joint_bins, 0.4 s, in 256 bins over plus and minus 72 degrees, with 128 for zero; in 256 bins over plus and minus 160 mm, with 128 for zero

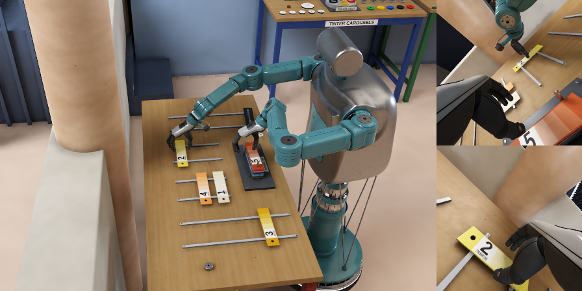R joints 87 12 -93 48 59 -51 48, 705 -124 42, 0 0 -100, 100 0 0, 51, tips 15 14 124, 21 80 125, 4 80 126. L joints 95 18 -92 119 50 -97 100, 443 17 125, 0 2 -100, -100 -2 0, 51, tips 15 -14 125, 21 -79 126, 4 -80 125. Torso joints 297. Base. Camera 822 1532 1333, -13 -78 -61, -99 15 2

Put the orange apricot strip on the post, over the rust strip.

128 128 128 129 128 128 128 136 128 128 128 128 128 128 128 128 128 127 139 125 109 125 151 107 136 128 128 128 128 128 128 128 128 128 128 128 128 128
